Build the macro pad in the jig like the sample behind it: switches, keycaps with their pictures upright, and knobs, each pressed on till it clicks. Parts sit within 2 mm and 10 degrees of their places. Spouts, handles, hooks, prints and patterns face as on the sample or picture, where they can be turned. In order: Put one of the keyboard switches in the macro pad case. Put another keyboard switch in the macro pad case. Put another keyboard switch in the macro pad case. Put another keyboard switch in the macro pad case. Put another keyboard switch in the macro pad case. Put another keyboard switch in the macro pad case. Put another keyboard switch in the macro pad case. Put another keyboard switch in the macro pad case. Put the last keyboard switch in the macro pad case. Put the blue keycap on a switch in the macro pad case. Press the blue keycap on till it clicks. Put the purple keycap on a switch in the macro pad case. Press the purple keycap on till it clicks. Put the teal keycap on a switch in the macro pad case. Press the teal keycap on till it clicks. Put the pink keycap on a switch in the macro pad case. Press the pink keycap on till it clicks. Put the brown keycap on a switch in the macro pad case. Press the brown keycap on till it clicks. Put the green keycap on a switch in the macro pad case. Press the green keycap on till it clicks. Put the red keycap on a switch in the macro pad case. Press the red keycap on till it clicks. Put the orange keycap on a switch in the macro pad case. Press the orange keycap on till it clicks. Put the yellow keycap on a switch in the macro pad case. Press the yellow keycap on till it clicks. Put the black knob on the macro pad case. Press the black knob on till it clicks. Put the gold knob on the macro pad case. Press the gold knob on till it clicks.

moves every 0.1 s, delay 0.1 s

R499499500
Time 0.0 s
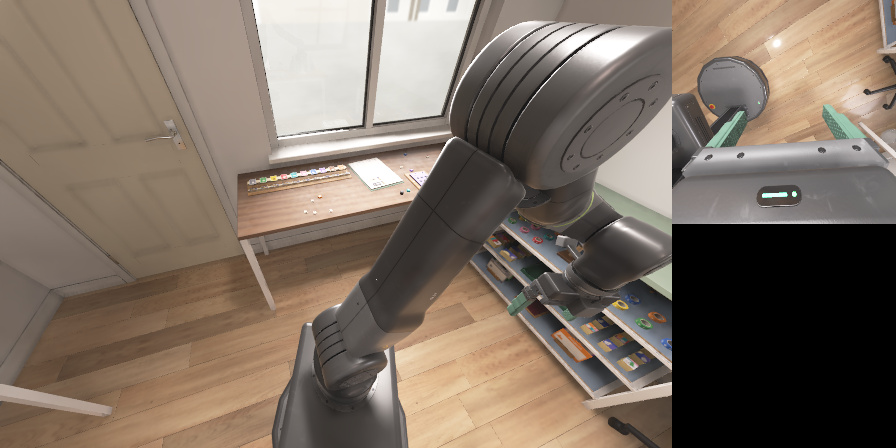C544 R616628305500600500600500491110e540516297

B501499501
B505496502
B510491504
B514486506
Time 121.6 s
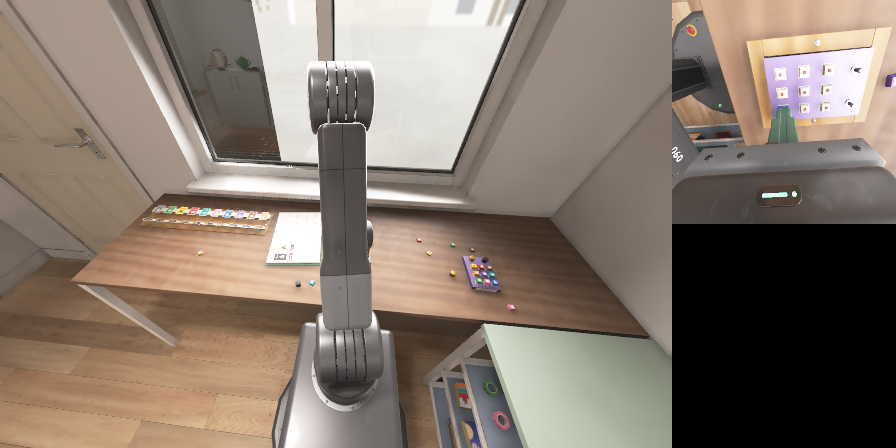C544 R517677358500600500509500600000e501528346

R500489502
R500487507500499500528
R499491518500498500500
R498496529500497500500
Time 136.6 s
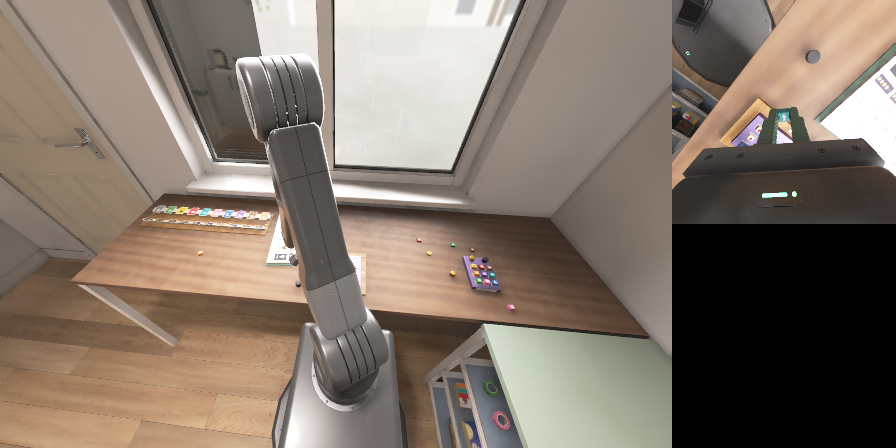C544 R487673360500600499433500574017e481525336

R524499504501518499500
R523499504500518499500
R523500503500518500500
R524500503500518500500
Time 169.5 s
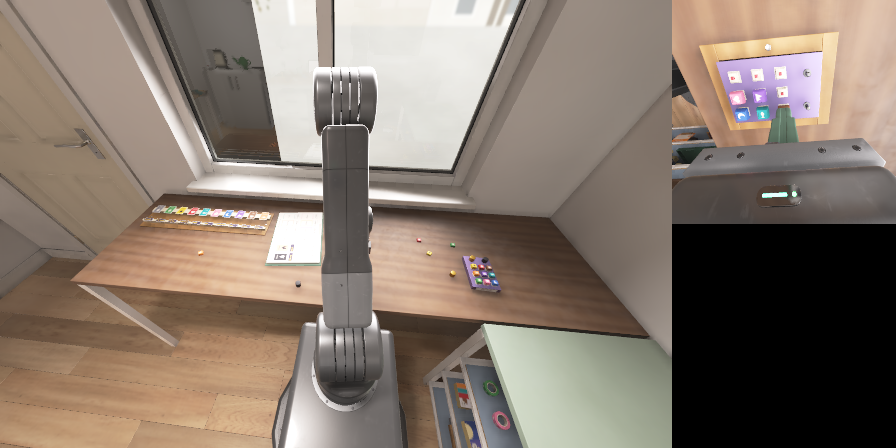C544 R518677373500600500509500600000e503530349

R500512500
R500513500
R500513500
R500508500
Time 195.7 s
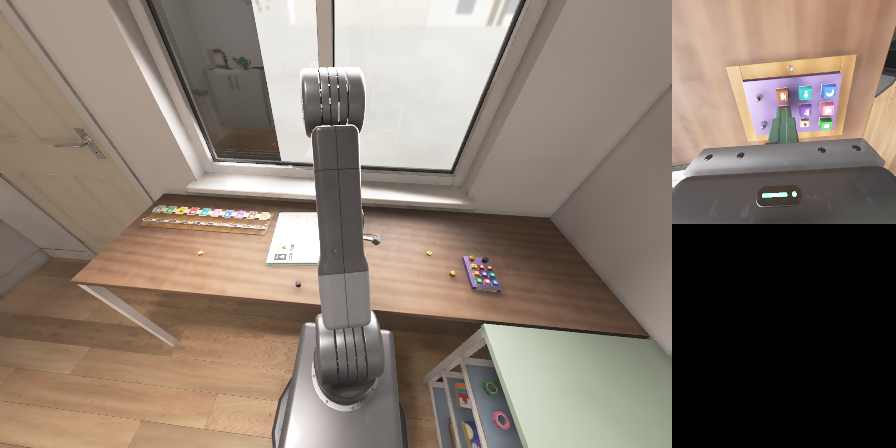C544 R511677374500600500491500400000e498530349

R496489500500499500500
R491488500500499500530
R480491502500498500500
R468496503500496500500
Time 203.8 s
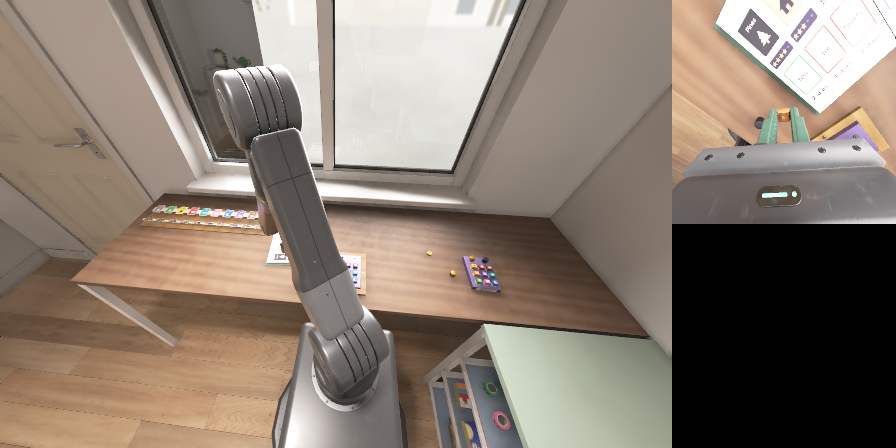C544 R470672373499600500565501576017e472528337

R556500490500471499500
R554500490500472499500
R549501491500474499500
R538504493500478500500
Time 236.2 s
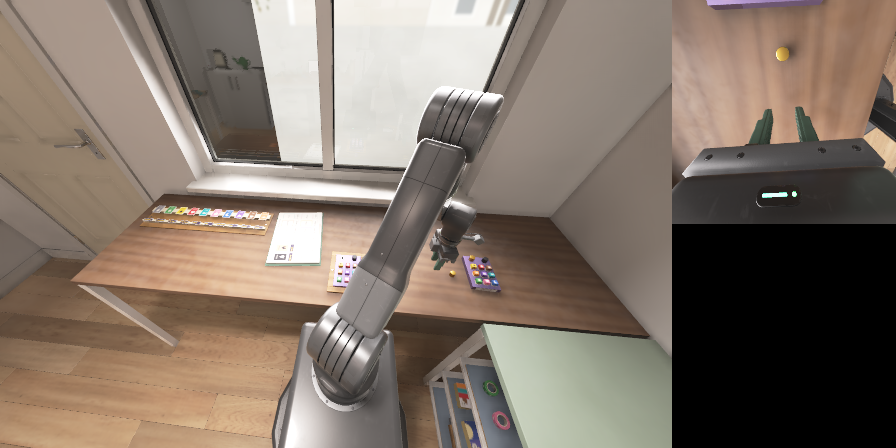C544 R593673370500600500491500400032e550537342

R534506494
R523509496
R511508498
R503505499500500500500
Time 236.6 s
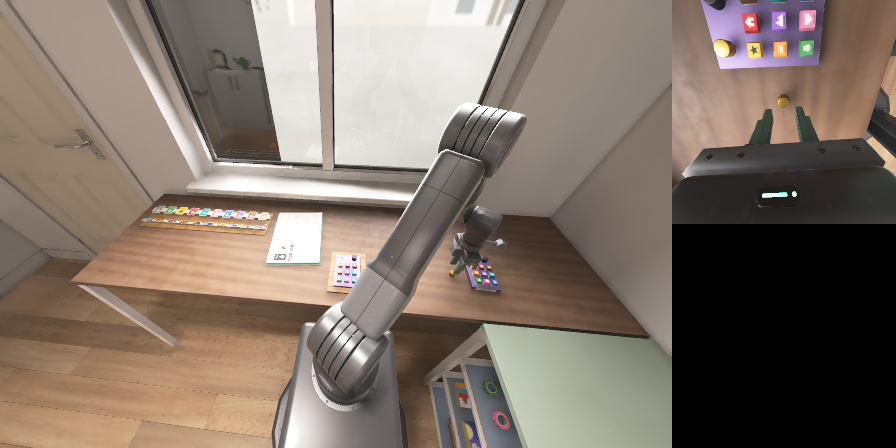C544 R609675368500600500491500400032e560543341

hold
hold
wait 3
R498499500
hold
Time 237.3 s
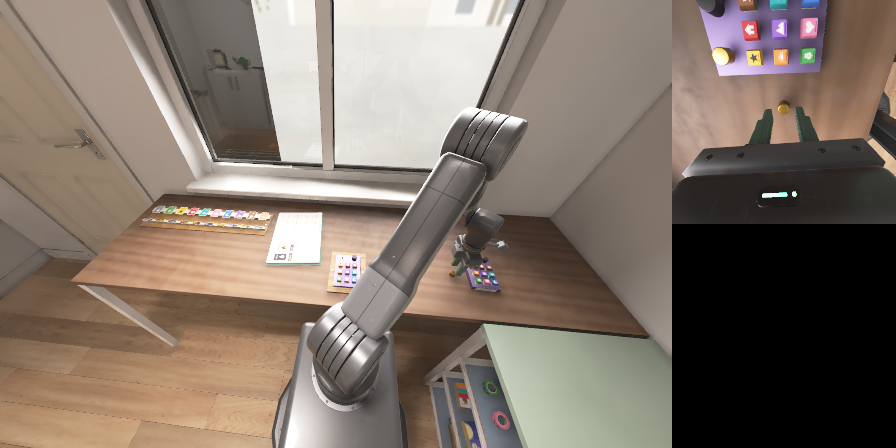C544 R610677368500600500491500400032e561544341

R498499499
hold
hold
R499503499
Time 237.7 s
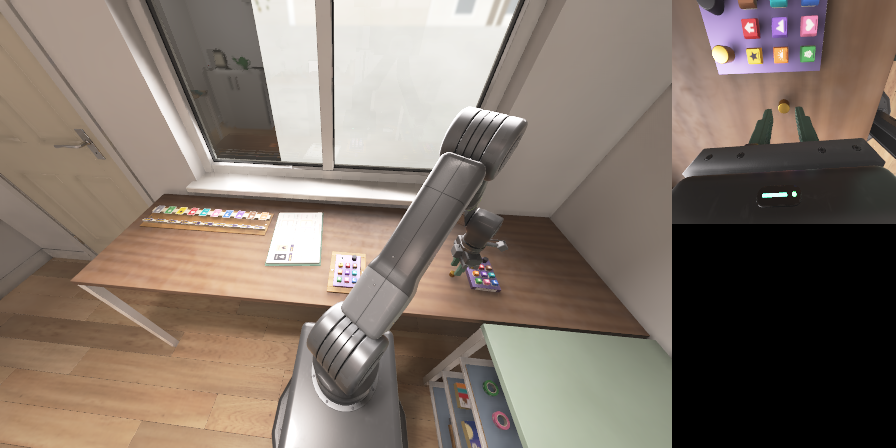C544 R610677368500600500491500400032e561544341

R499507499
R498509499
R498510499
R499510499
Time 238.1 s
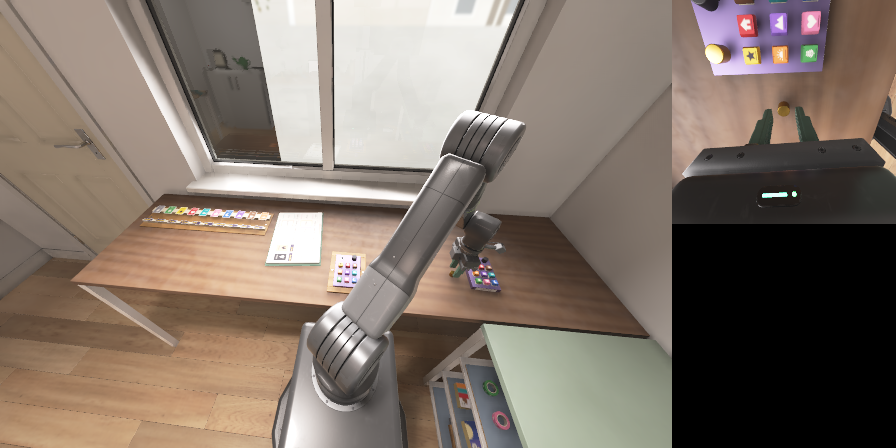C544 R610680368500600500491500400032e562546342

R499509499
R499508499
R499507499
R499505500
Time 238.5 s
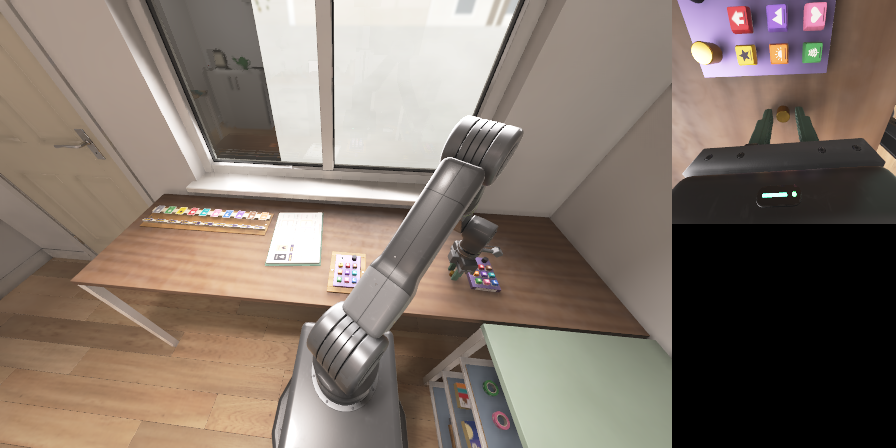C544 R609685368500600500491500400032e564548344

R499503500
hold
R500500499500500500468
hold
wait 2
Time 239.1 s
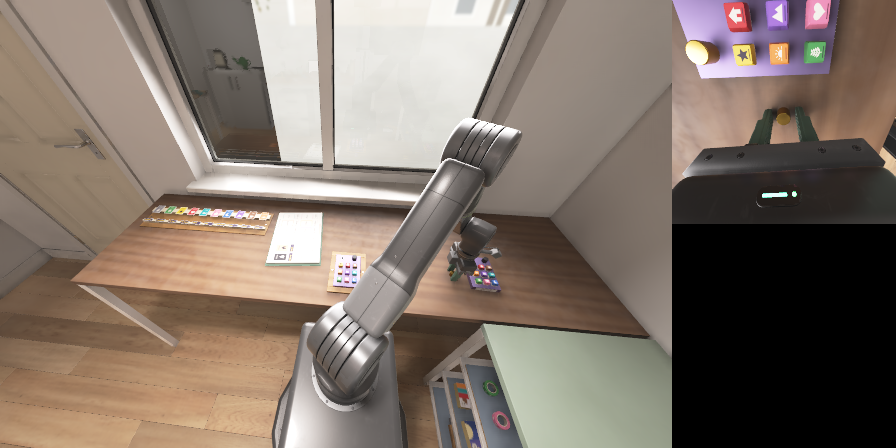C544 R610686368499600500491500400032e564550345

hold
R499500500
hold
R499496500
R497491500
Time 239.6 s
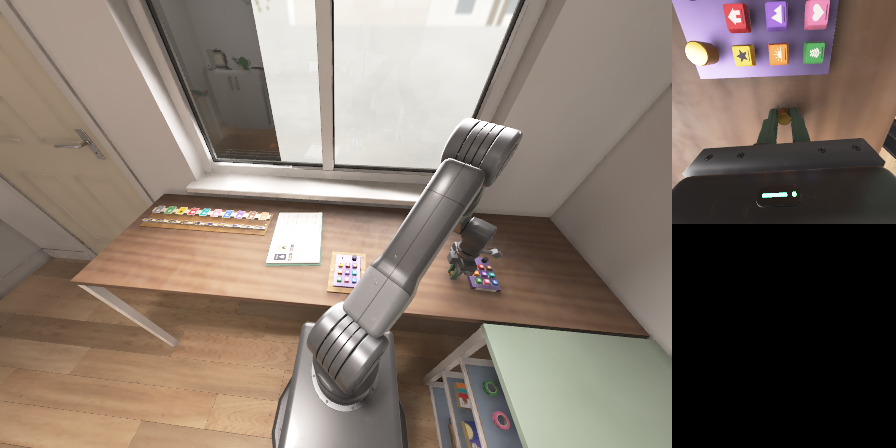C544 R610686368499600500491500400017e564550345

R490482501
R481475502
R467474504
R456477506
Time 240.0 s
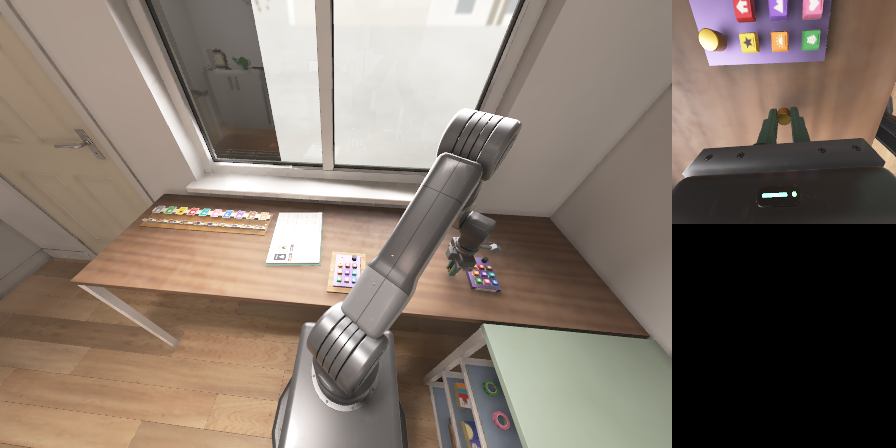C544 R605679368500600500491500400017e559544343

R449485507
R446493507500500500500
R445498508
R445499508
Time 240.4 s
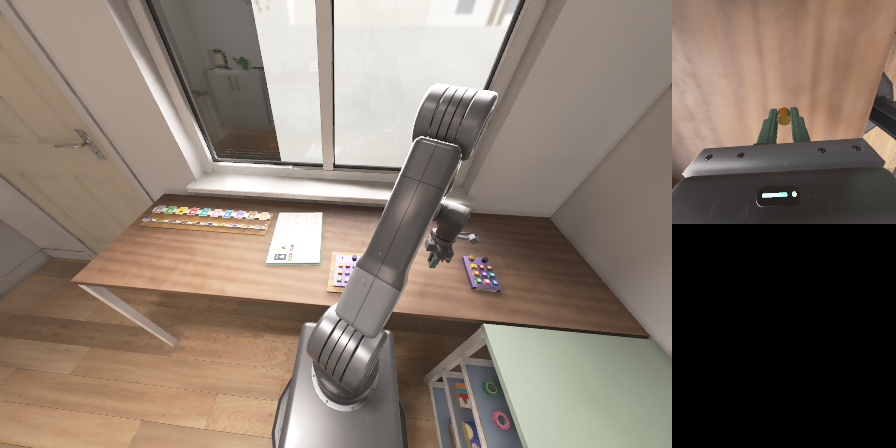C544 R584672372500600500491500400017e544535343

R445499508
R445499507
R445499507
R445500507
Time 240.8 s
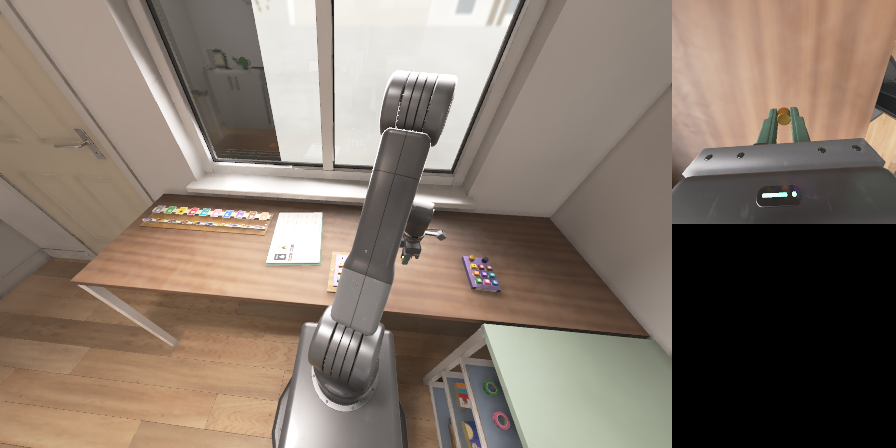C544 R557672376500600500491500400017e526530346

R445500507
R446499508
R446499508
R446499508
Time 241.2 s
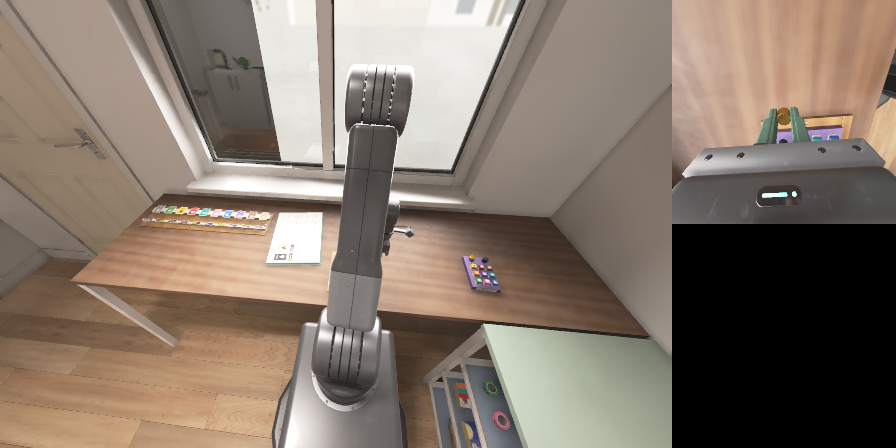C544 R536672379501600500491500400017e514529347

R447500508
R452500507
R463502506
R475504504
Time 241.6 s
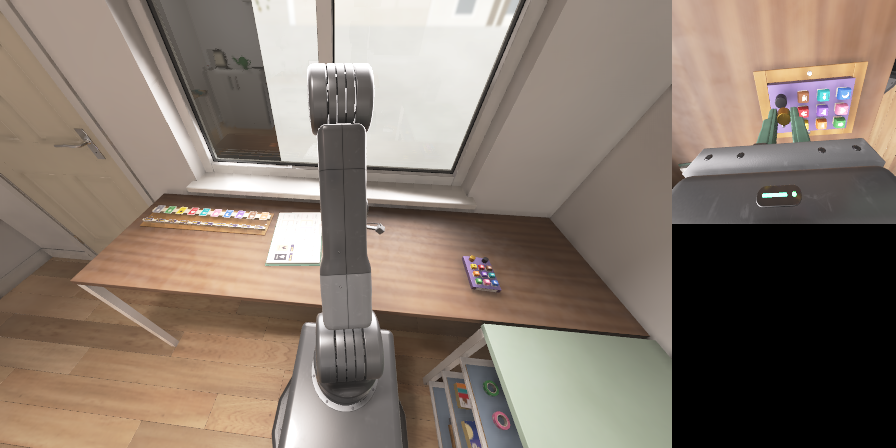C544 R513672382501600500491500400017e499529347

R487505502
R496503500
R500501499
hold
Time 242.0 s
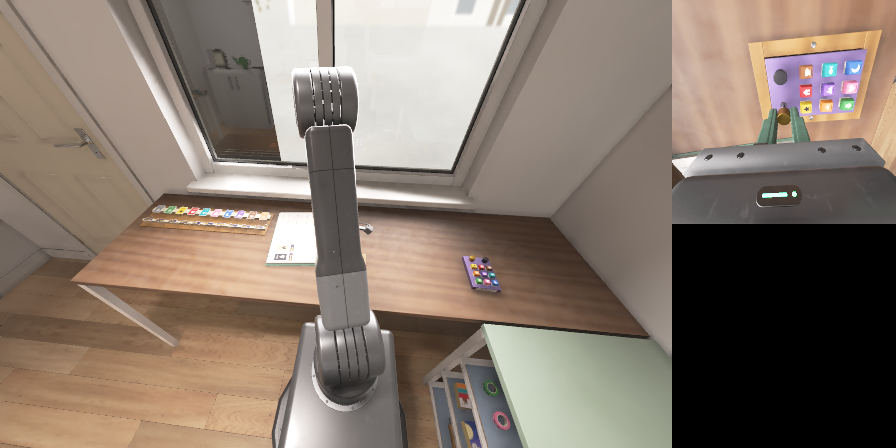C544 R506674383500600500491500400017e495530348

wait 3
R501500499
hold
hold
R501499499
hold
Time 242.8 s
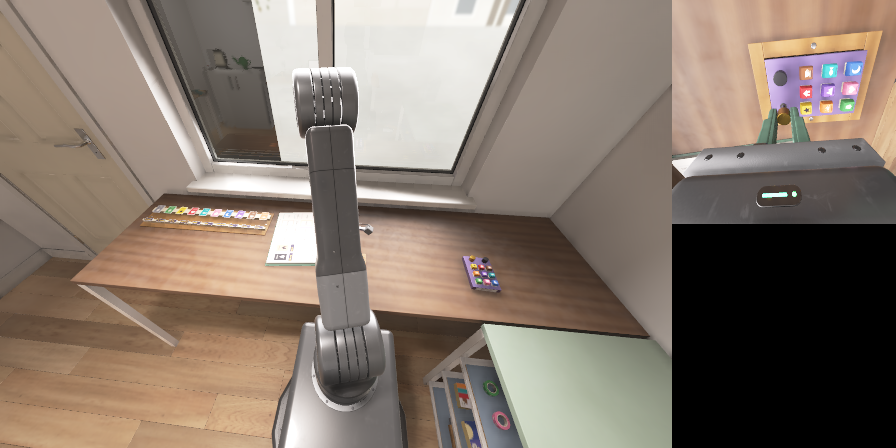C544 R506675383500600500491500400017e495531349

hold
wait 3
R499502500
R499505500
R499507500
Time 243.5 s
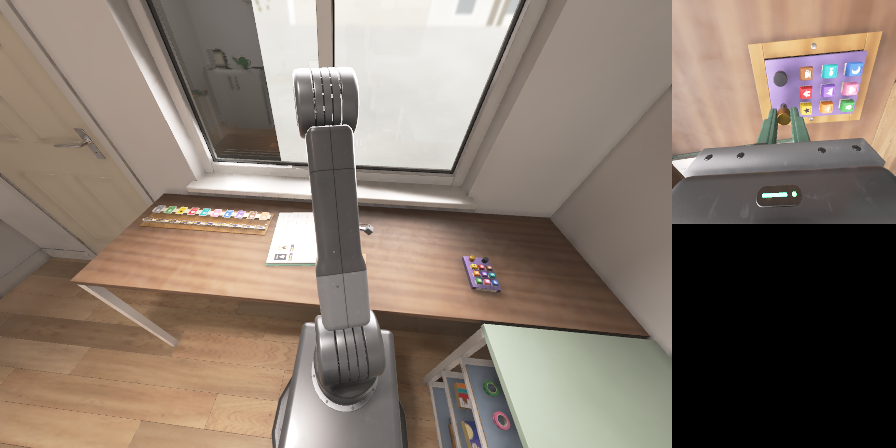C544 R506675383500600500491500400017e495531349

R500506499
R500506499
R500507499
R500508499
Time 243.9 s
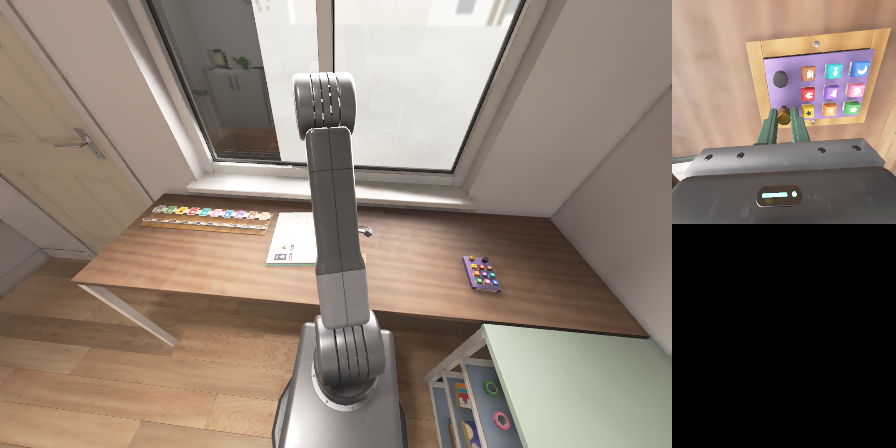C544 R506678383500600500491500400017e494533352

R500507499
R500504499
hold
hold
